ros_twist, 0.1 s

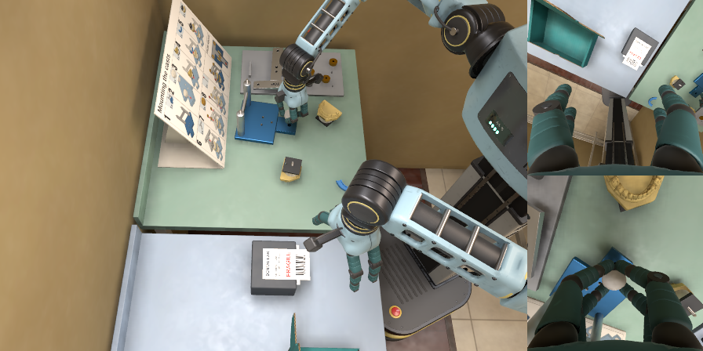R 346 -456 69, -1 0 -100, -7 100 0, 0, tips 19 -8 130, 19 8 130, -19 13 131, -19 -16 131. L 520 32 386, 0 0 -100, 0 -100 0, 112, tips 19 66 131, 19 -66 131, -19 -66 131, -19 66 131. Camera 774 198 1139, -22 -42 -88, -90 43 2

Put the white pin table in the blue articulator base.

right_twist: {linear: {x: 0.000, y: 0.000, z: 0.000}, angular: {x: 0.00, y: 0.00, z: 0.00}}
right_gripper: {position: 0.000}
right_thumb: {thumb_x: 0.000, thumb_y: 0.000, thumb_z: 0.000}
right_index: {index_x: 0.000, index_y: 0.020, index_z: 0.010}
right_middle: {middle_x: 0.000, middle_y: 0.010, middle_z: 0.009}
right_ring: {ring_x: 0.000, ring_y: -0.010, ring_z: 0.010}
left_twist: {linear: {x: 0.000, y: 0.000, z: 0.000}, angular: {x: 0.00, y: 0.00, z: 0.00}}
left_gripper: {position: 0.112}
left_thumb: {thumb_x: 0.000, thumb_y: 0.000, thumb_z: 0.000}
left_index: {index_x: 0.000, index_y: 0.000, index_z: 0.000}
left_middle: {middle_x: 0.000, middle_y: 0.000, middle_z: 0.000}
left_ring: {ring_x: 0.000, ring_y: 0.000, ring_z: 0.000}
